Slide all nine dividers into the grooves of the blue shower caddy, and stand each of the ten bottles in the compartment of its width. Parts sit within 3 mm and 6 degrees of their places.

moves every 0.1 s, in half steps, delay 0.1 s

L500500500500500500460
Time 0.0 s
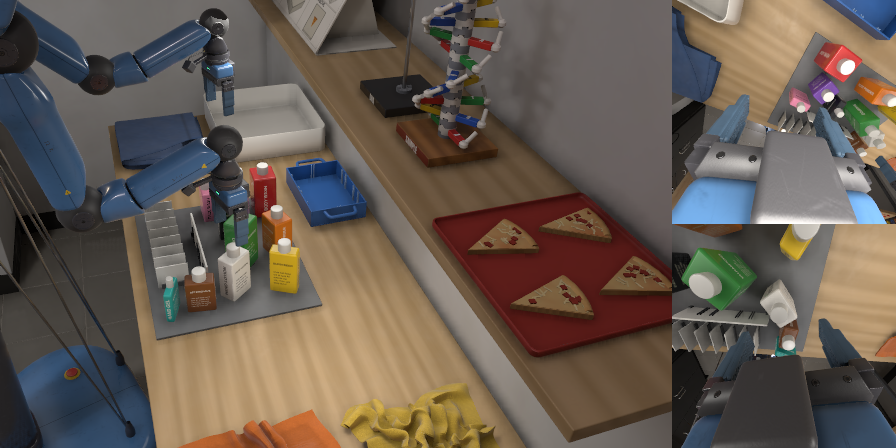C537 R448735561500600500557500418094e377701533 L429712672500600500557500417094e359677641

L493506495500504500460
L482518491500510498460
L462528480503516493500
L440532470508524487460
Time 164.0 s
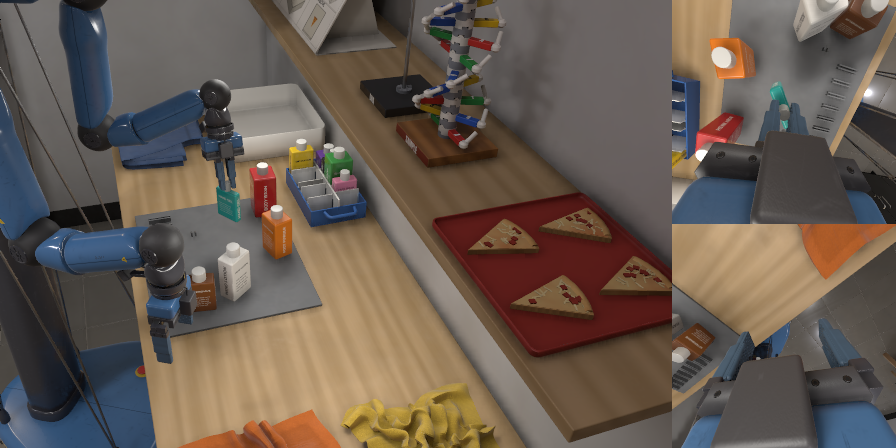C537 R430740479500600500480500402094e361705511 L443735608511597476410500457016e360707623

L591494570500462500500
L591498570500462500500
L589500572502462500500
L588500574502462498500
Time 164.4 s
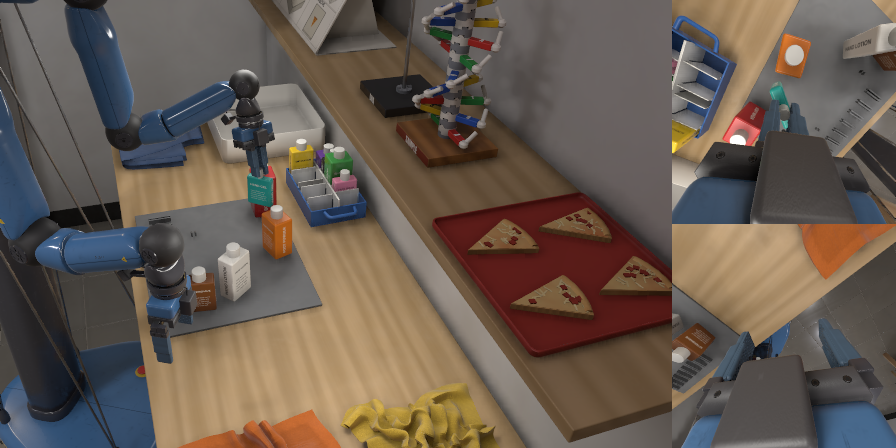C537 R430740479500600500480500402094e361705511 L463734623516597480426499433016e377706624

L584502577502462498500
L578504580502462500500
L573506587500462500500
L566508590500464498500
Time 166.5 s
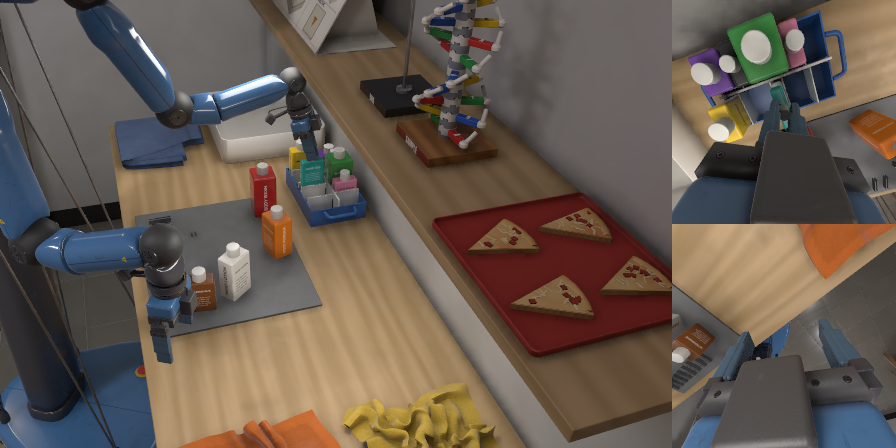C537 R430740479500600500480500402094e361705511 L494747665525597495482500402016e405697638

L500550500
L500546500
L498534500
L498520500500500500515
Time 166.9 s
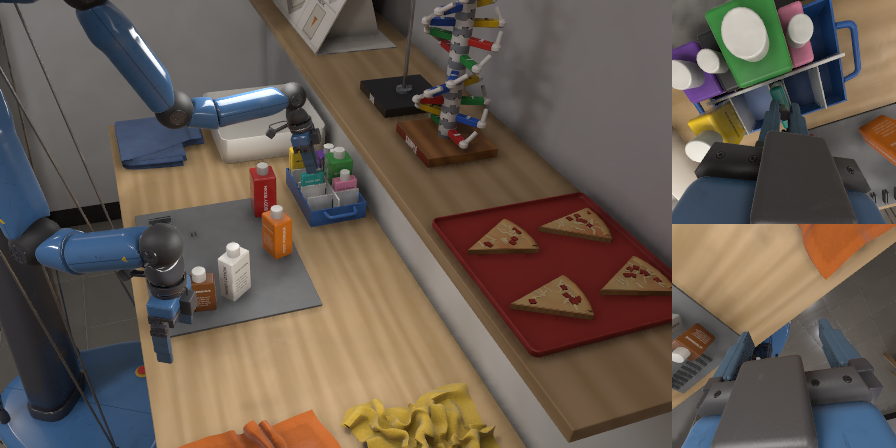C537 R430740479500600500480500402094e361705511 L494758665525597495482500402016e405698638

L500508498
hold
L500500500
hold
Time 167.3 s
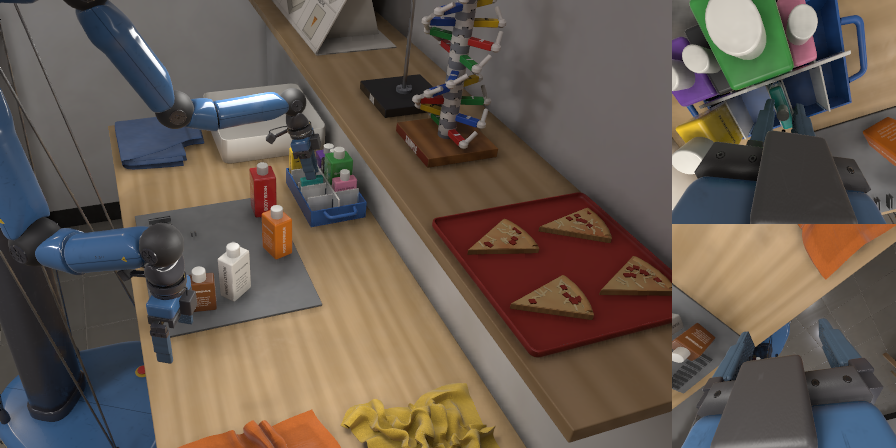C537 R430740479500600500480500402094e361705511 L494761665525597495482500402031e405697638

hold
hold
L498484500
L498470500
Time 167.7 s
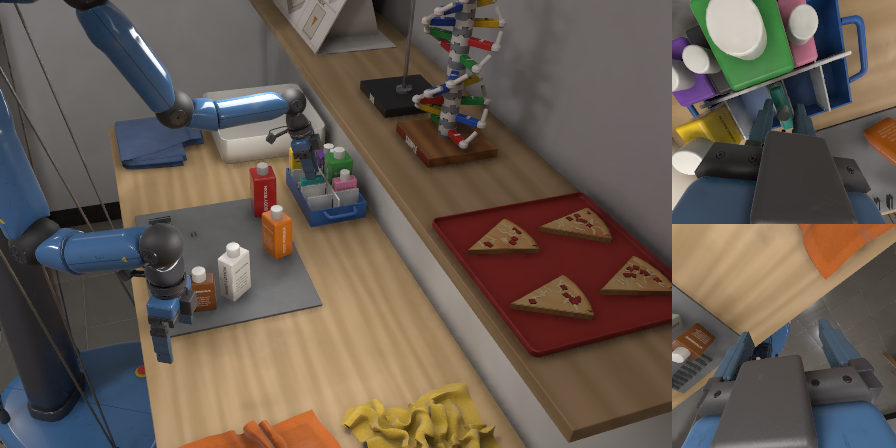C537 R430740479500600500480500402094e361705511 L494761665525597495482500402031e405697638

L498466498500498502500
L496468490500492502500
L489468471501484504500
L477468449501476508500
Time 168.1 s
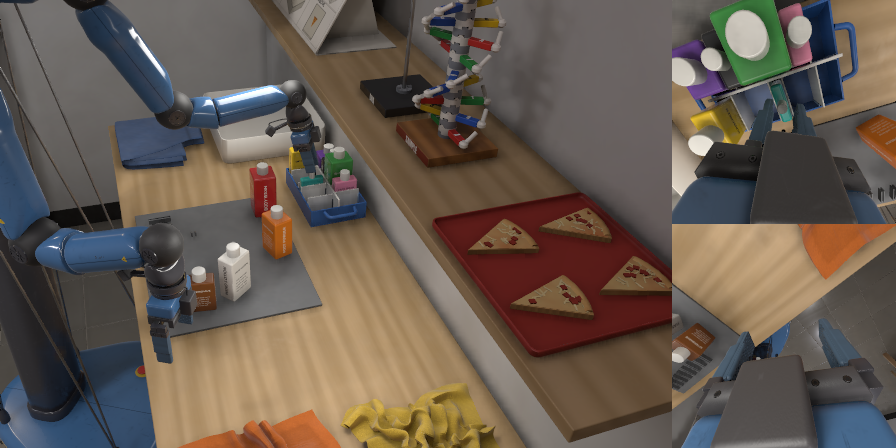C537 R430740479500600500480500402094e361705511 L494754664525597496485500401031e405698637

L472468430500470510500
L469470414500468512516
L468476408500468512500
L470484406498468511500
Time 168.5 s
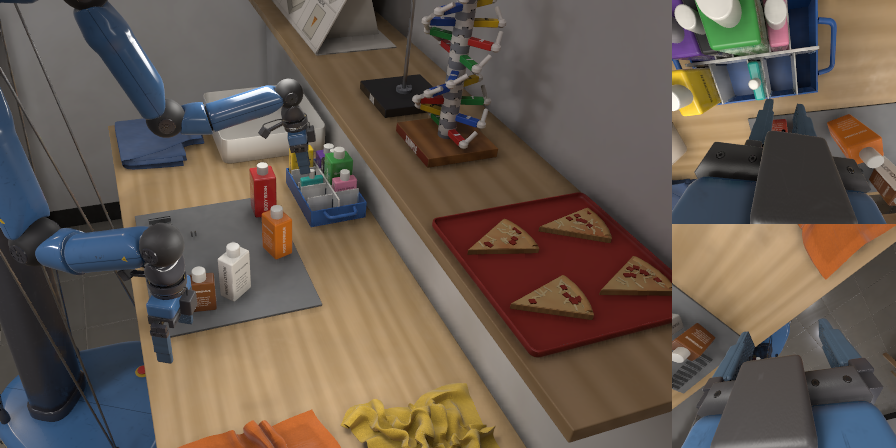C537 R430740479500600500480500402094e361705511 L488747650518598501506500400031e400701631

L468490404496468511500
L466492404496468511500
L466494404496468511500
L466496406496470511500
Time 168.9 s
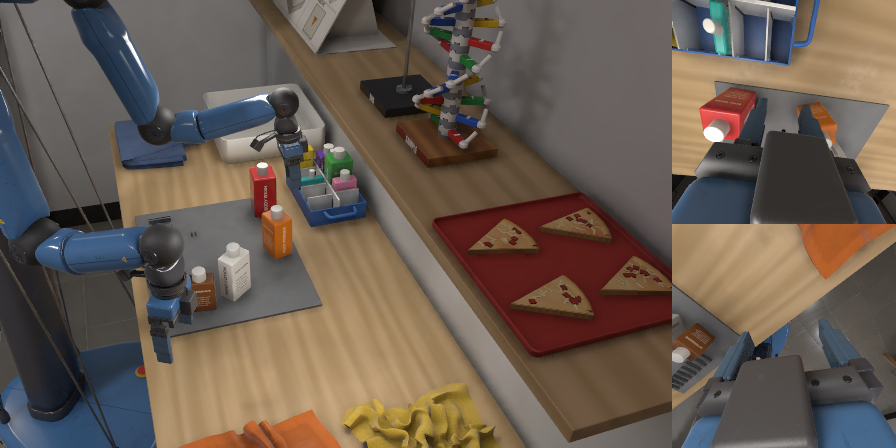C537 R430740479500600500480500402094e361705511 L481745629510599503530500405047e397702624

L467498414495472509500
L471502426495472507500
L479506445495478507500
L486510466495484505500
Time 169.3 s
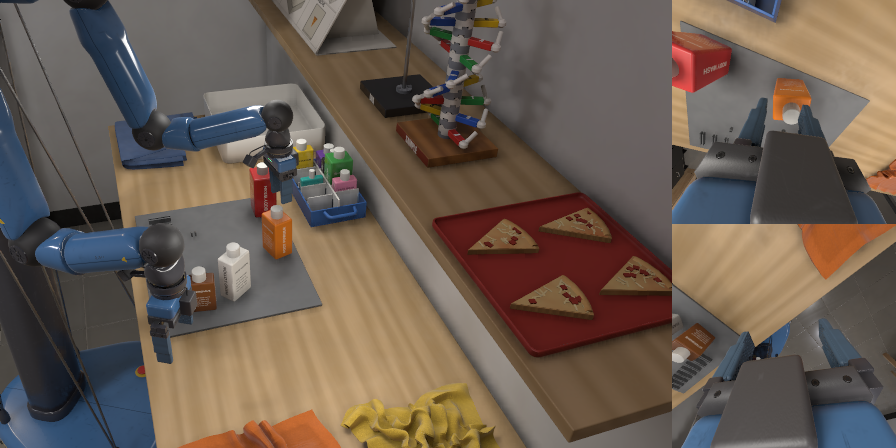C537 R430740479500600500480500402094e361705511 L474744610503600502551500414047e395703619

L493510485496490503500
L499510496
L500506500
L500502500
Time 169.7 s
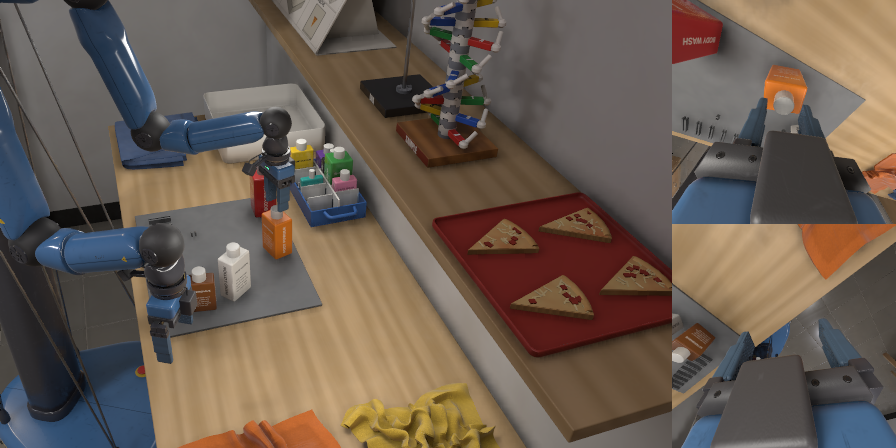C537 R430740479500600500480500402094e361705511 L472747605500600500558500418047e394703618

hold
hold
hold
L500512500
L498526498500498500500
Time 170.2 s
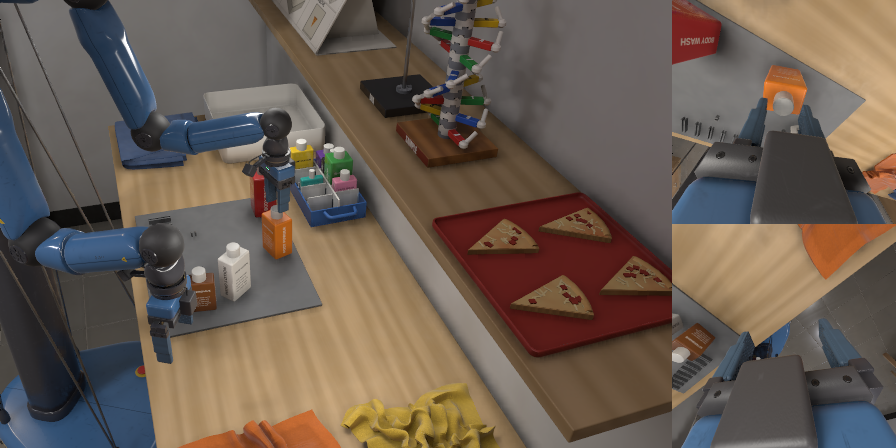C537 R430740479500600500480500402094e361705511 L472747605500600500558500418047e394703618

L498532498
L498530500500500500460
L500518500500500500460
L500506500500500500460
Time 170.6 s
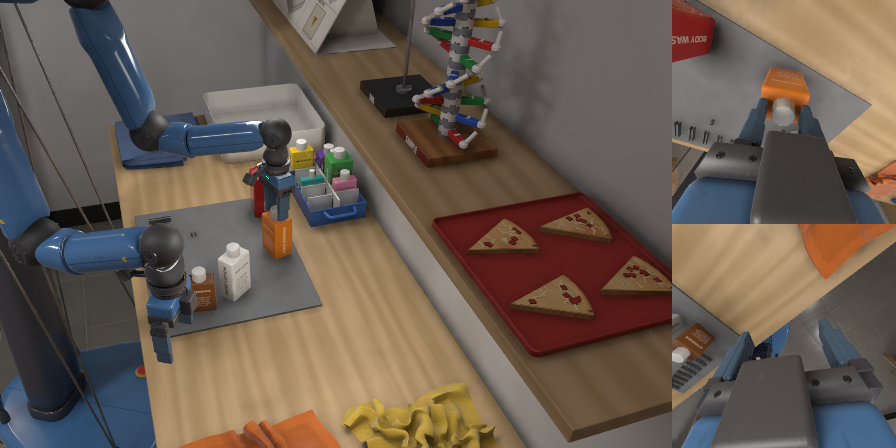C537 R430740479500600500480500402094e361705511 L471754605500600500558500419047e393703619

L500500500500500498460
L500500500500500498469
hold
hold
L500500500500500500500
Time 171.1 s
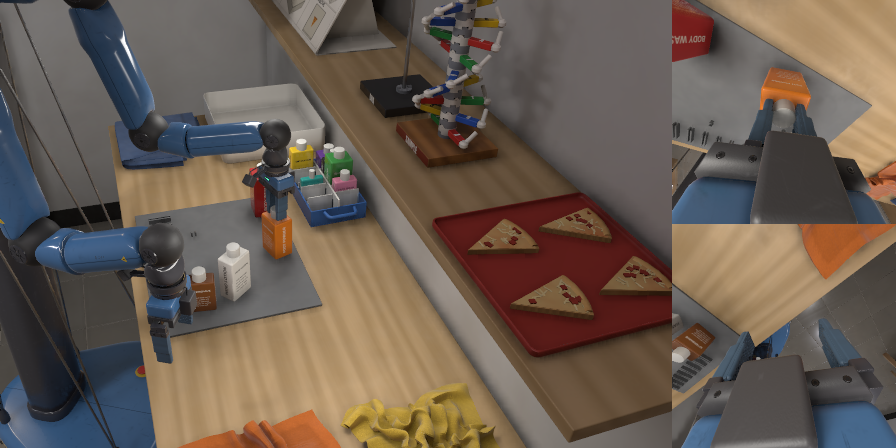C537 R430740479500600500480500402094e361705511 L472754605500600500558500419031e393703619

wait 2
L500490502500494500500
L503478504500488500500
L511468514500478500500
L515466526500470500500
